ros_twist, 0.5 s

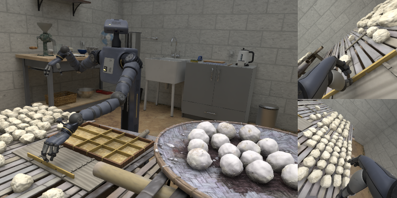R 382 -364 321, 0 0 -100, 100 0 0, 96, tips 15 -12 123, 21 106 124, 4 106 125, -13 107 122, -28 104 102. L 753 422 54, 28 7 -96, -93 -23 -29, 12, tips 15 -33 124, 23 -60 125, 7 -60 125, -10 -40 66, -21 -39 59. Base. Camera 1132 1427 623, -70 -67 -25, -71 71 6

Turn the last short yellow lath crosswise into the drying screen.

right_twist: {linear: {x: 0.000, y: 0.000, z: 0.000}, angular: {x: 0.00, y: 0.00, z: 0.00}}
right_gripper: {position: 0.096}
right_thumb: {thumb_x: 0.000, thumb_y: 0.000, thumb_z: 0.000}
right_index: {index_x: 0.000, index_y: 0.000, index_z: 0.000}
right_middle: {middle_x: 0.000, middle_y: 0.000, middle_z: 0.000}
right_ring: {ring_x: 0.000, ring_y: 0.000, ring_z: 0.000}
right_little: {little_x: 0.000, little_y: 0.000, little_z: 0.000}
left_twist: {linear: {x: -0.001, y: 0.004, z: -0.040}, angular: {x: 0.00, y: 0.00, z: 0.00}}
left_gripper: {position: 0.012}
left_thumb: {thumb_x: 0.000, thumb_y: 0.000, thumb_z: 0.000}
left_index: {index_x: 0.000, index_y: 0.000, index_z: 0.000}
left_middle: {middle_x: 0.000, middle_y: 0.000, middle_z: 0.000}
left_ring: {ring_x: 0.000, ring_y: 0.000, ring_z: 0.000}
left_little: {little_x: 0.000, little_y: 0.000, little_z: 0.000}
cmd_vel: {linear: {x: 0.000, y: 0.000}, angular: {z: 0.000}}
